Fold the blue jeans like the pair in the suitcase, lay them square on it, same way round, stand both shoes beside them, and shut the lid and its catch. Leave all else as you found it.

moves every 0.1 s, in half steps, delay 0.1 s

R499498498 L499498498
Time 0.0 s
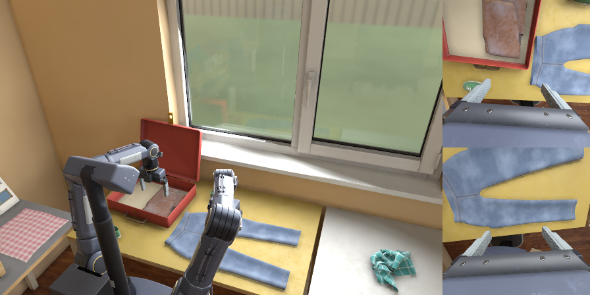C532 R499761524500600500592500461110e498685448 L419760579500600500592500461110e370688519

B505500500
B518500500
B533500500
B542500500
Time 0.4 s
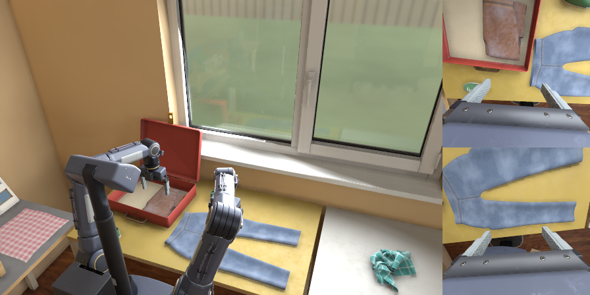C532 R501761528500600500592500461110e500685451 L421760582500600500592500461110e371688522

R501502504 B541500500
B529500500
B513500500
hold
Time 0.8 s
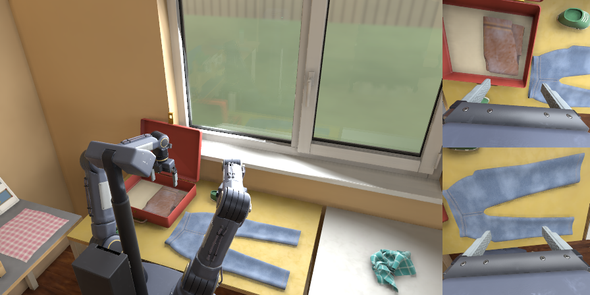C532 R507761544500600499592500461110e506685466 L428761598500600499592500461110e377688537

hold
hold
hold
hold
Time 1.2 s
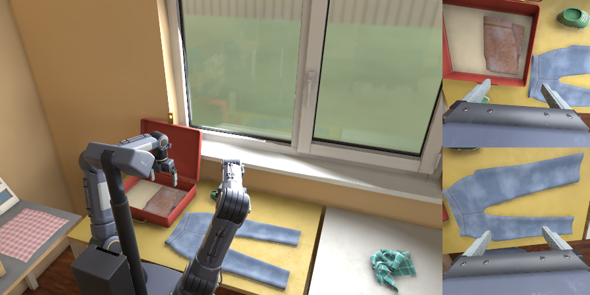C532 R507761543500600500592500461110e506685466 L427760597500600500592500461110e377688538

hold
hold
R521500505500492500500 L513500500500506500500
R543500514500486500495 L528500501500514500495
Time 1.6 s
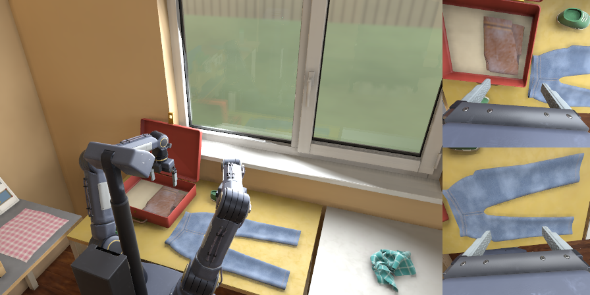C532 R507761543500600500592500462110e506685466 L428760597500600500592500460110e377688538

R559502522500482500500 L538502499500518500500
R566504524500478500491 L542504500500520500491
R568506525500476500500 L547506501500522500500
R573508525502476499496 L547508501500524500496
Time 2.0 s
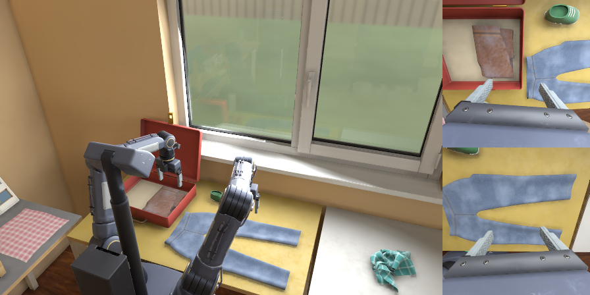C532 R521762548500600499597500476101e509687471 L436761598500600499585500448101e382690541

R575512527502474499500 L549512500502526499500
R575514527499472498495 L549516500502528499495
R573518527499470498500 L547518501500530500500
R571520526502468499496 L545520501500530500496
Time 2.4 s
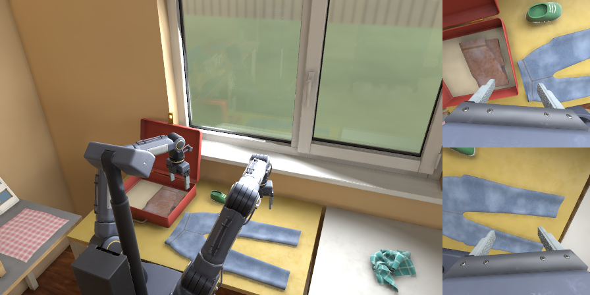C532 R537765554500600499600500496092e514691480 L447764598500600500573500432092e388692546

R566522524502468499500 L542522500500530500500
R561524523502466499495 L540524499499530498495
R556526521500466500500 L536528500499532498500
R551528518499466498495 L532530501502532499495
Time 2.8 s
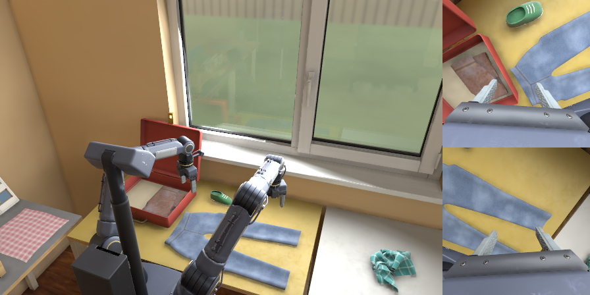C532 R552770560499600500598501522083e520697488 L456769598500600499555500416083e395696550

R546530516501466497500 L528530501502532499500
R543530514502464499495 L525532500500534500495
R536530513502466499500 L523534500500534500500
R530532513502466499495 L521534499499532498495
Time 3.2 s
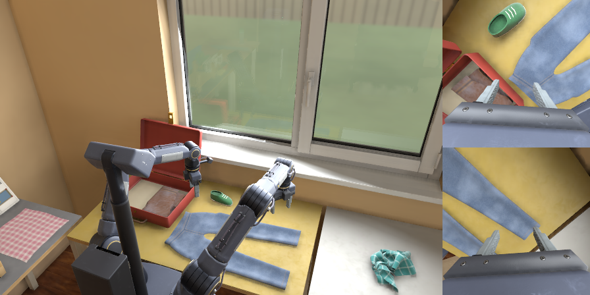C532 R562777564500600500588501547073e526704494 L463777599499600500532500405073e400700554

R524532508499466498500 L515532499499532498500
R522532507499466498496 L513532500502532499496
R515530507502468499500 L511530500502530499500
R512530504502468499496 L506532500500530500496
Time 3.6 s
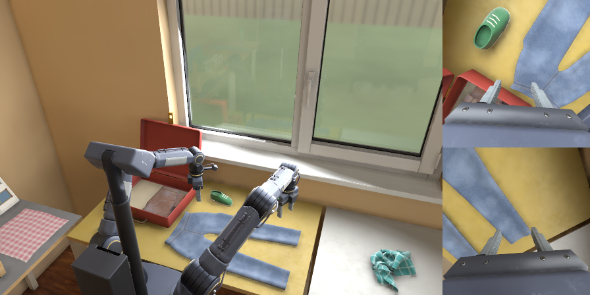C532 R567785566500600500574500568064e531710498 L467784599500600500508500400064e403704558

R507528502500470500500 L504530499500530500500
R503524501500472500496 L501528497500528500496
R500522500500472500500 L499524498500526500500
R499522498500474500497 L497522499500524500497
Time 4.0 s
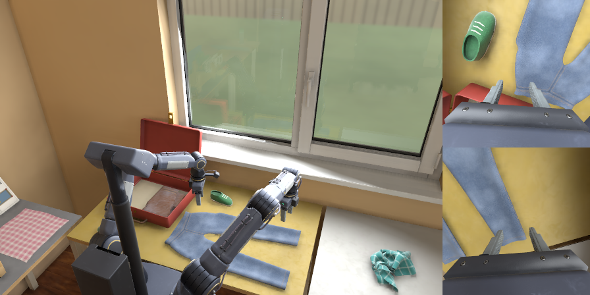C532 R569791567500600500556500583056e533714499 L468791599500600500486500401056e404707561

R499518498502476499500 L497518499500522500500
R497512499502478499500 L497514499501520497500
R497508499500480500500 L499508498501518497500
R497504499499484498500 L497504499500516500500
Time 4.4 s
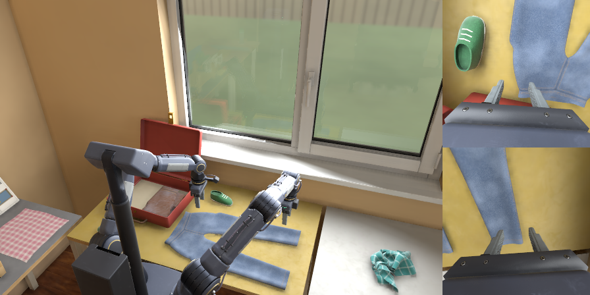C532 R569795567500600500541500591053e535715499 L468795599500600500470500405053e404709562

L498502501
R497498499500498500497 L498500501500502500497
hold
hold
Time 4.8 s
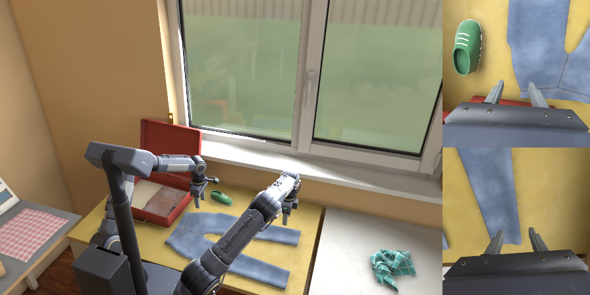C532 R569795567500600500535500594053e535716499 L468795599500600500465500406053e404710563

hold
hold
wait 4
R497496499 L497498497
hold
